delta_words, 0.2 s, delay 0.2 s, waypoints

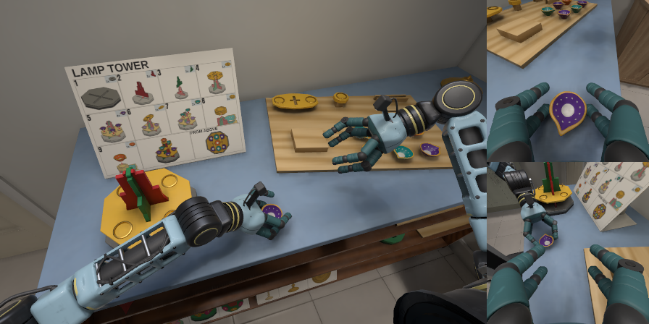R 212 388 366, -82 57 -1, -1 0 100, 64, tips 19 -40 131, 19 40 131, -19 40 131, -19 -40 131. L 74 514 284, 70 57 42, 51 0 -86, 52, tips 19 34 131, 19 -34 131, -19 -34 131, -19 34 131. Base. Head -15 49. Camera 1347, 0 76 65, 100 0 0

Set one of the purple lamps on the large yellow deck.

R right 1 tipright 1 open 1t500500500i500500500m500500500r500501500 L tipaway 0 close 9t500497500i500504499m500504500r500496499 B500500500
